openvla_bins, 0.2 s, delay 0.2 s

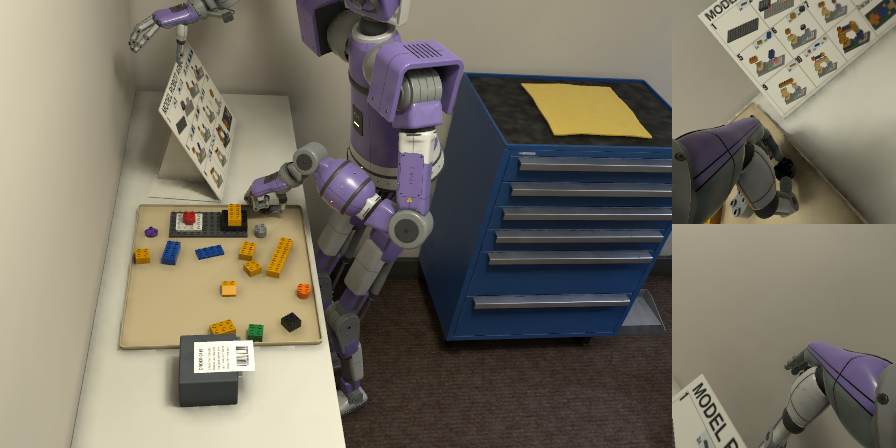R -439 -421 1722, -44 80 40, -77 -11 -63, 96, tips 15 -12 123, 21 106 124, 4 106 125, -13 107 122. L -184 -31 1808, -11 78 62, 99 16 -2, 15, tips 17 -26 106, 17 -67 108, 6 -44 65, -10 -42 57. Base. Camera 1990, 11 -78 -62

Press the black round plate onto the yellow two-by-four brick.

128 128 128 128 128 128 255 128 128 128 128 128 128 128 128 128 128 128 128 113 121 108 128 128 128 1 128 128 128 128 128 128 128 128 128 128 128 128 128 128 128
